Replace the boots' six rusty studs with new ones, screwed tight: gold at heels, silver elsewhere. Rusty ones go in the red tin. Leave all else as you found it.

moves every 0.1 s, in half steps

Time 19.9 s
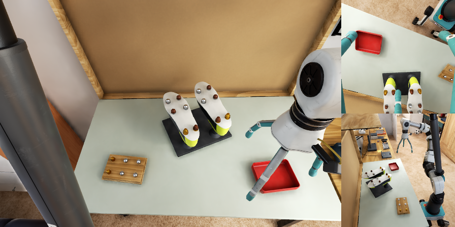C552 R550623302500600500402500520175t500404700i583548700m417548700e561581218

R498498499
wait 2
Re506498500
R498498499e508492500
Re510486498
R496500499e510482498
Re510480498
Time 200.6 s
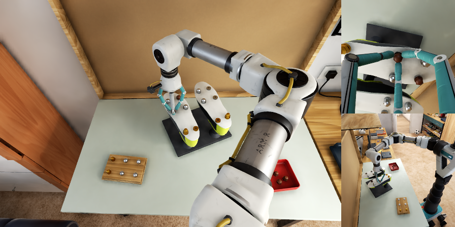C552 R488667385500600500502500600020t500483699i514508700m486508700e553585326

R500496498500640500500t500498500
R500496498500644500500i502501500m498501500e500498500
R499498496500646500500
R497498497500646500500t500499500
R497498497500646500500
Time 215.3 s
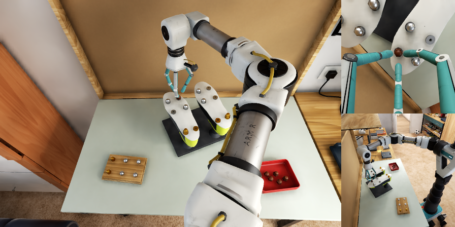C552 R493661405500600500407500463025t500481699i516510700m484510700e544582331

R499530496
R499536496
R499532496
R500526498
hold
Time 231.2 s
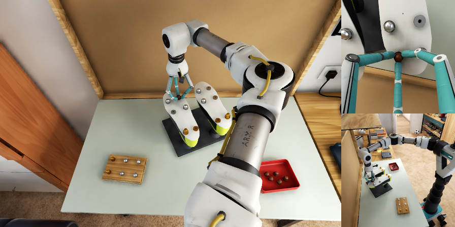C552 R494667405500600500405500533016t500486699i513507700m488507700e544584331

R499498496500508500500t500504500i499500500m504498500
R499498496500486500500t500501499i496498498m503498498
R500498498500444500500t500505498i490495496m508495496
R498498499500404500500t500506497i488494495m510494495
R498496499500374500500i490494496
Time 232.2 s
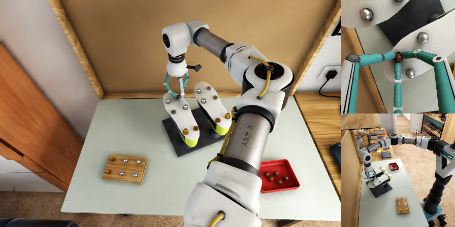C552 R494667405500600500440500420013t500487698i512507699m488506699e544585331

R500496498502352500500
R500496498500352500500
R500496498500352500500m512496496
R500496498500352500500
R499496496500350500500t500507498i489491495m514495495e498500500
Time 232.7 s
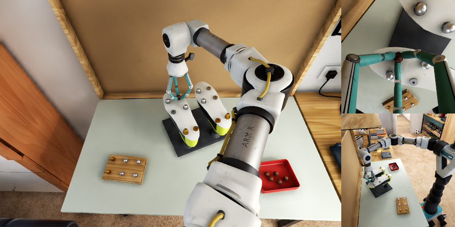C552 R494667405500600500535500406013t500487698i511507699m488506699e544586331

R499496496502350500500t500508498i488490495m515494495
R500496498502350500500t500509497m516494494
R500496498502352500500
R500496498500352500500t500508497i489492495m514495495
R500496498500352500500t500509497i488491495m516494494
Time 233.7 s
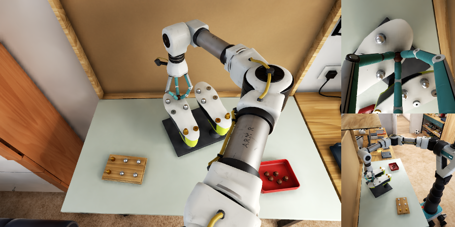C552 R494667405500600500571500571013t500487699i512505699m489506699e544586331

R498494499500350500500t500506499i491495497m510497497
R498496499500350500500
R498496499500358500500t500507498
R499496496500396500500
R499496496500440500500
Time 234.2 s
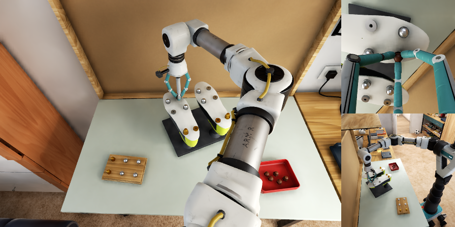C552 R494667405500600500489500599013t500487699i512506700m489506699e544586331

hold
hold
hold
hold
R498496499502504500500t500505498i492496497m507497497
R498496499502510500500t500502499i497499499m502499499
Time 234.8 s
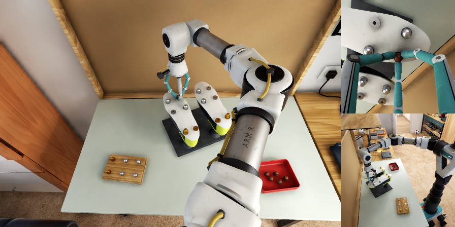C552 R494667405500600500484500599014t500487699i513506700m489506699e544586331

R498496499500522500500t500499500i501500500m499500500
R498496499500540500500t500499500i501501500m499501500
R497496497500574500500t500498500i502501500m498501500
R497498497500608500500t500498500i502502500m498501500
R499498496500634500500t500497500i503502500m497502500e501498498
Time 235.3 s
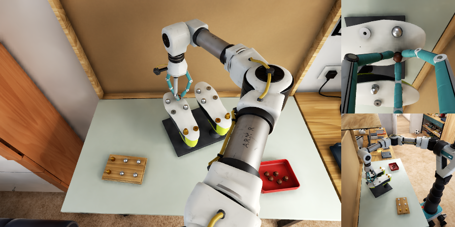C552 R494667405500600500526500597020t500483699i515507700m487508699e544586331

R499498496500646500500
R500496498500652500500t500499500i502501500m498501500
R499498496500652500500i501501500m498501500
R499498496500654500500i500501500
R499498496500652500500t500499500
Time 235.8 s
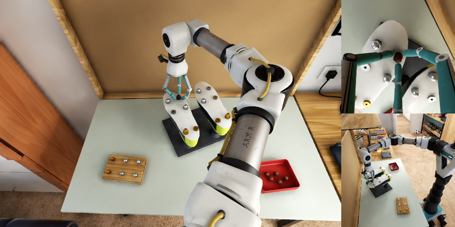C552 R494667405500600500596500529025t500482699i517509700m484510699e544586331

R500498498500654500500
R498496499500652500500e497498503
R498498499500654498500
R497496497500652498500
R497496497500654500500
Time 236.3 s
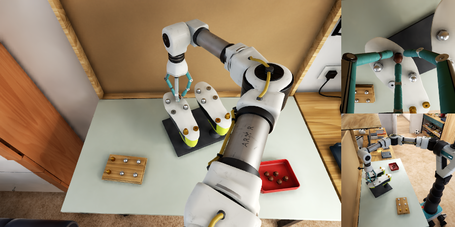C552 R494667405500600500574500433026t500481699i517509700m483510699e544585331

R499496496500652500500
R499498496500654500500
R499498496500652500500e500498500
R499498496500654498500
R500496498500652498500
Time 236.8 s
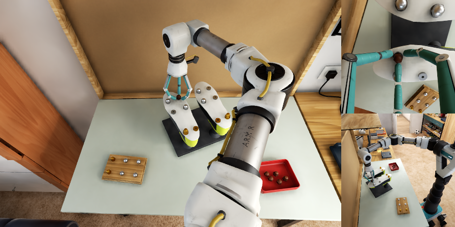C552 R494667405500600500481500402026t500481699i517509700m483510699e544585331

R498496499500654500500
R498496499500652500500
R497498497500654500500
R499498496500652500500
R499498496500654500500e500498500
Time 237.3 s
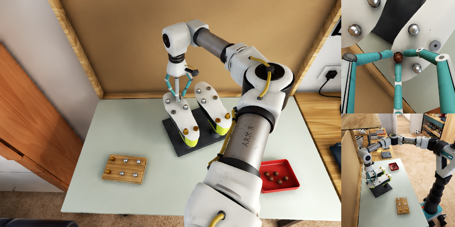C552 R494667405500600500406500466026t500481699i517509700m483510699e544585331

R500498498500648500500t500502500i496498499m502499500
R498496499500624500500t500504500i494497499m504497500
R498496499500592500500
R497498497500558500500t500504500i496498500m504497500
R499498496500532500500t500504500i501501500m504498500
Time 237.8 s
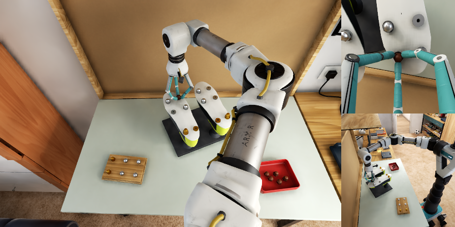C552 R494667405500600500406500535016t500485699i513507700m488507700e544584331

R499498496500508500500m504498500
R500498498500486500500t500501500i496498499m503499499
R497498497500446500500t500504498i490495497m508495496
R497498497500406500500i492496498m506496497
R499496496500376500500t500505498i493496498m508496497
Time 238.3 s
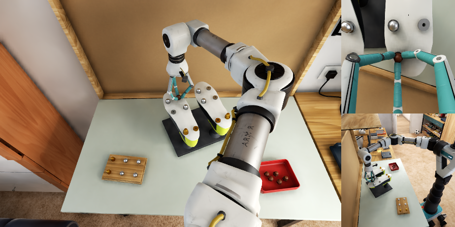C552 R494667405499600500400500509014t500486699i511507699m488506699e544585331

R500496498502362500500t500506498i493494497m510496497
R500496498502358500500i492494497e500502500
R500496498502356500500t500506498i492493497m510495496
R500496498500356500500
R500496498500356500500
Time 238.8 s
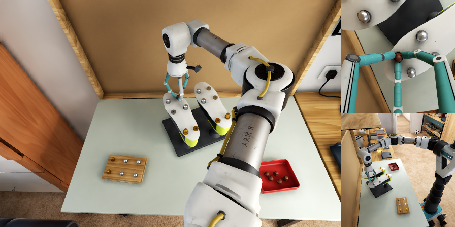C552 R494667405500600500436499424013t500487698i511507699m489506699e544585331

R500496498500356500500
R500496498502354500500
R500496498502354500500t500507498i491492496m512494496e497500503
R500496498502354500500t500508498i489491496m513493495
R500496498502356500500t500509497i488490495m515492494
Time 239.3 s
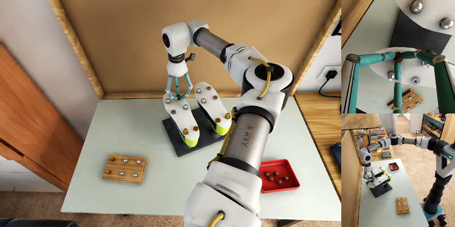C552 R494667405500600500527500404013t500487699i511507699m488506699e544585331

R500496498500356500500
R500496498500356500500
R500496498500354500500m515493494
R500496498500354500500
R500496498502354500500
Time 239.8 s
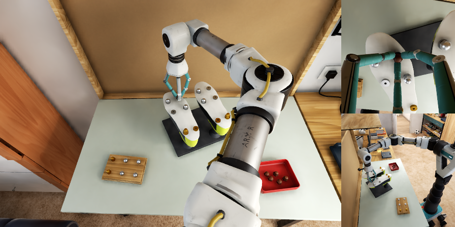C552 R494667405500600499595500469013t500487699i511506699m488505699e544586331

R500496498502356500500
R498496499500356500500e500496498
R498496499500356500500
R498496499500362500500
R497492497500398500500
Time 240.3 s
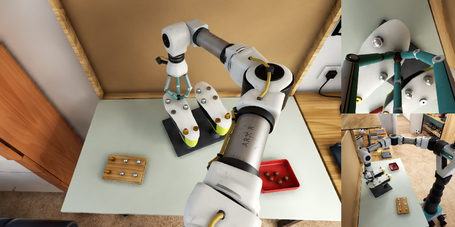C552 R494667405500600500580500559013t500486699i511506699m489505699e544585331

R499490496500440500500
hold
hold
Rt499510497i487493495m512492495
hold
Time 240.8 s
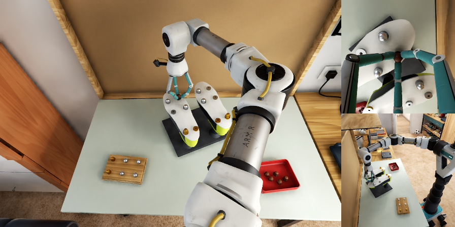C552 R494666405500600500569500573013t500487699i512505699m489506699e544585331

hold
R499488496t499508498i489493496m511493496
R503478495500502500500t499507498i490494496m510494496
R516466483500510500500t499506498i491495496m509494497
R535460468500522500500t499506498m508495497
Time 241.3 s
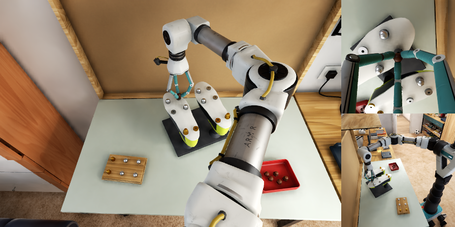C552 R495663404500600500570500571013t500486699i512505699m489505699e545584331

R562462445500538500500t499506498i492496497
R586470424500554500500t499506498
R603478410500564500500t499506498
R612482403500568500500t499506498
R615484400500570500500
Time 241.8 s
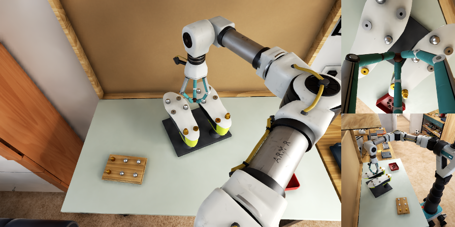C552 R513659389500600501592500540013t500486699i512506699m489505699e563582318

R616486398498570500500m508494497
R616486398498572500500i493496497
R615486400498572500500
R613494401498572500500
R614504403498570500500t500505499i494497498m506495498
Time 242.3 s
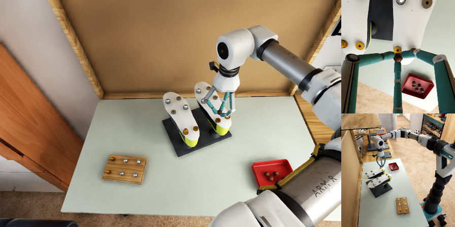C552 R536657370499600501600501493013t500486699i512506699m489505699e581583296

R612524403498570499500t500504499i495498498m504496498
R608540406498570499500
R606552407500572498500i495498499
R605556409500572500500
R607560409500572500500
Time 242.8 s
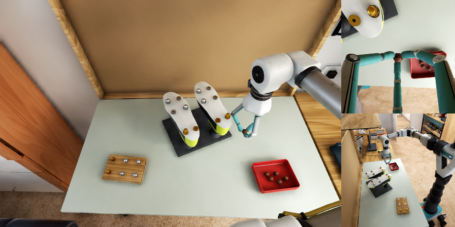C552 R558666353500600500585500447014t500486699i512507699m488505699e590586272

R607560409500570500500
R607560409500570498500
R605560409500570498500
R601558412500568498500
R596556416500564500500
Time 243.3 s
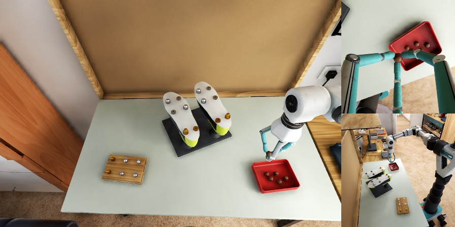C552 R579678335500600500551500414014t500486699i512507699m488505699e594585251

R579544430500552500500i496496498e501524430
R559532448500540500500e499528449
R533518469500524500500
hold
hold
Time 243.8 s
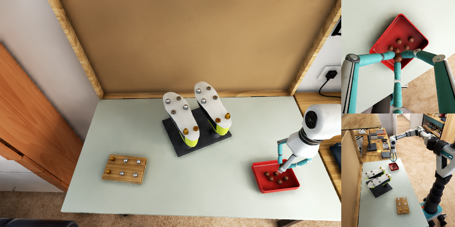C552 R588684327500600500531500405014t500486699i512506699m488505699e594588241

hold
hold
R507506502500520500500
R518520508500546500500
R535538516500580500500
R547556521500604500500
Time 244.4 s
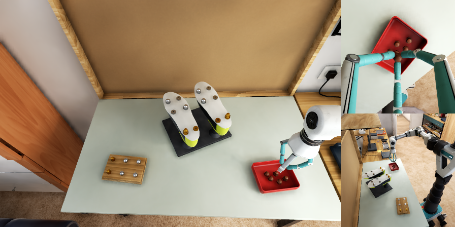C552 R591687328500600500512500401014t500486699i512506699m488505699e594588242

R546570519501600498500
R537580515501580498500
R522580507501548498500t500505499i494497498m506496499
R509572502
R502554500
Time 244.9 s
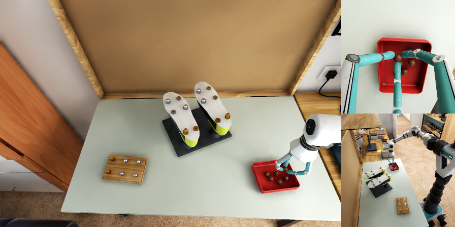C552 R598702331500600500463500407014t500486699i512506699m488505700e594588251

R498534499t500504498i496497498m504497498e496514517
R498516499t500501499i499499499m501499499
R498506499500500500500t500499500i501500500m499500500
Rt500498500i501501500m499501500
Rt500498500i502501500m498501500
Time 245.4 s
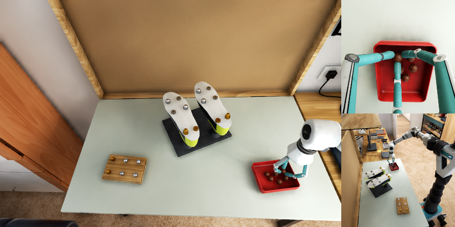C552 R598707331500600500463500407017t500484699i513507699m487506700e593589253

Rt500498500i502501500m498501500
R497496497t500498500i503501500m497502500
Ri502501500
Rm497502500
hold
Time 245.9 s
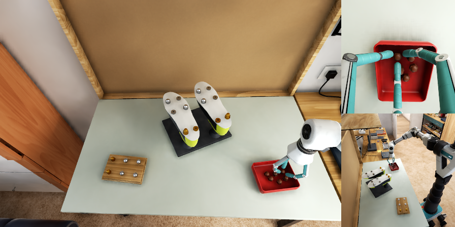C552 R598706331500600500463500407023t500482699i516508699m485507699e593589253

Rm497502500
Ri500501500m499501500
Rm500501500
hold
Rt500499500
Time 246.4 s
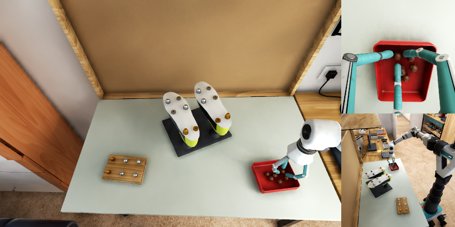C552 R598707331500600500463500407025t500482699i516509699m483509699e593589253

hold
hold
R498496499
R496496499
hold
hold
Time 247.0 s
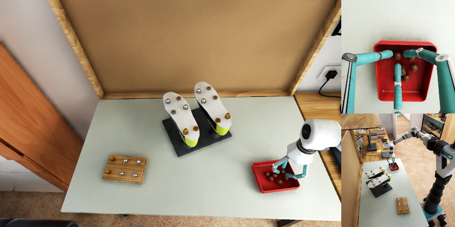C552 R598706332500600500463500407025t500481699i516509699m483509699e593589253

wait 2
R498488499
R498476499
R485458500500494500500
R469444500500486500500
R437438504500470500500
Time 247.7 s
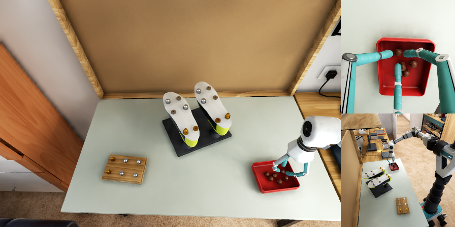C552 R596702332500600500465500406025t500481699i516509699m483509699e594589251

R408438505500454500500
R380440508500440500500
R366442509500432500500
R358444509500428500500
R354446510500428500500
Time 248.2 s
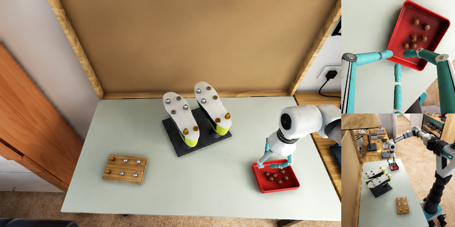C552 R575690334500600500502500400025t500481699i516509699m483509699e594587251

R354446510498426500500
R354446510498426500500
R354446510498426500500
R354446510500428502500
R354446510500428502500
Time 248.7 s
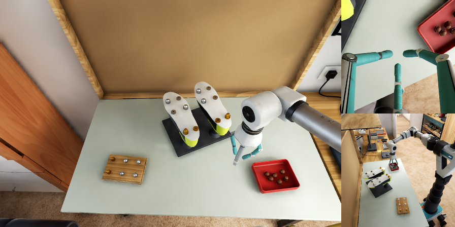C552 R547680336501600500550500413025t500481699i516509699m483509699e592587263

R354446510500428502500
R354446510500426500500e474496602
R352446511500426500500
R354446510500426500500e457482616
R354446508498426500500e448478619
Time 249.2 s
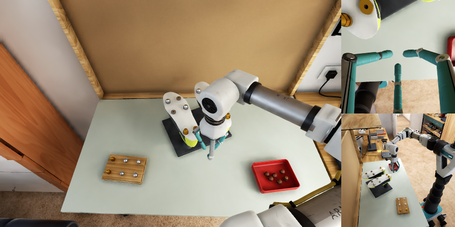C552 R518670339500600500585500448025t500481699i516509699m483509699e586586284

R354446510500428500500e438472621
R356448510500428500500e427472620
R358460509500428500500
R362478508500426500500
R370514508500426502500
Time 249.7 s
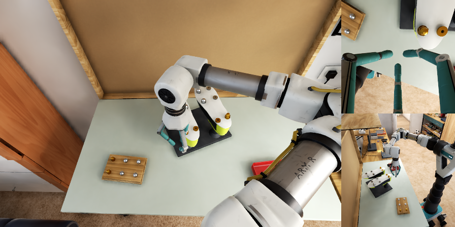C552 R490662342501600500600499495025t500481699i516509699m483509699e571581309

R378548506499426502500
R384578507500428502500
R388594506500428500500e408536577
R388602508500428502500e399536573
R390604507500428502500e401544565
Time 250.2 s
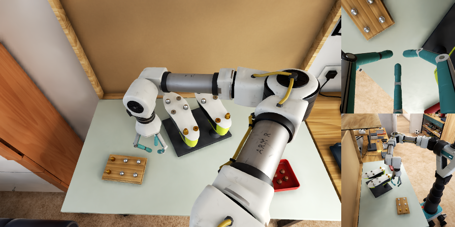C552 R468676343501600500590500543025t500481699i516509699m483509699e552585326

R392602507500428502500e399550557
R400596505502432501500e403552548
R419578504502444501500e420542535
R438558501502460501500
R465534501500476502500
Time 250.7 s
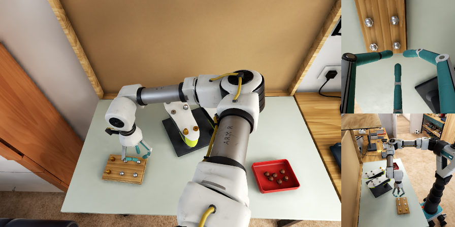C552 R449694345500600500564500576025t500481699i516509699m483509699e533594336

hold
R493504498
hold
hold
R497506497
R497516497
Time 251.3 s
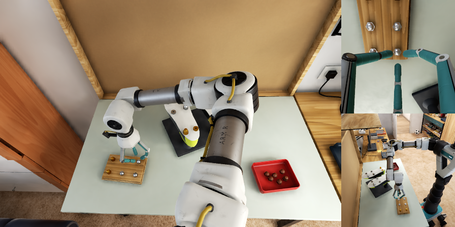C552 R447696345500600500560500580025t500481699i516509699m483509699e531595337

R497528495
R495534495
R497534495
R497532497
R499524496
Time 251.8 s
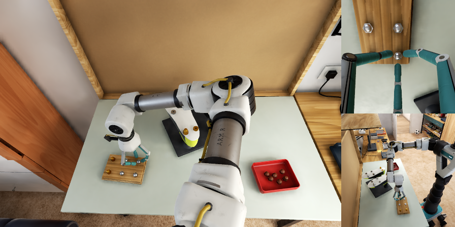C552 R447702345500600500560500580025t500481699i516509699m483509699e530599337

R499518496
R499510496
hold
hold
Rt500501500i498499500m503499500
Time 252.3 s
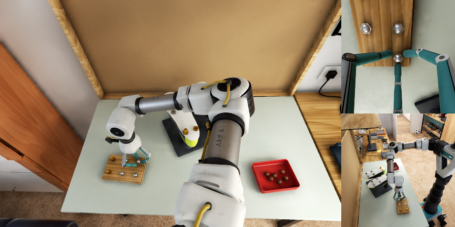C552 R447705344500600500560501580025t500481699i516509699m483509699e529600337

Rt500504500i496498500m504498500
Rm504498500
Rt500503500i496498500m504498500
Rt500503500i496498500m504498500
Rt500503501i496498500m505498500
Rt500504501i500501500m500500499
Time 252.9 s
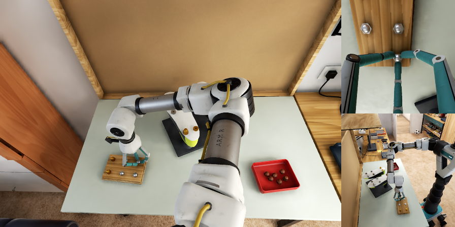C552 R447705344500600500560500580015t500486700i512507700m488507700e529600337

Rt500502499i495498498m505497498
Rt500505497i490494496m510494496
Rm511494496
Rm510495497
Ri491496497m509496497
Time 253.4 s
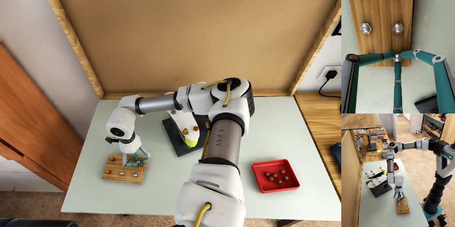C552 R447705344500600500560500580013t500486699i511506699m489506699e529600337

R498498499
hold
hold
R500490498
R500482498
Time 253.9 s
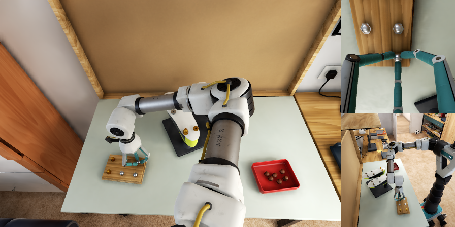C552 R447705344500600500560500580013t500486699i511506699m488506699e529600337

R500474500
R504470501
R517456510500498500500
R532440521500496500500
R555424536502492500500
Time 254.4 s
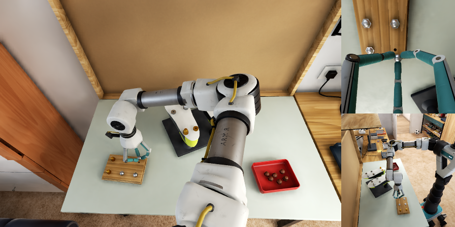C552 R450697347500600500559500580013t500486699i511506699m488506699e533597336

R570414546500490500500
R582408555500488500500
R589406558500486498500e575450462
R590406560500486498500e571452461
R590404560500486498500e564454461
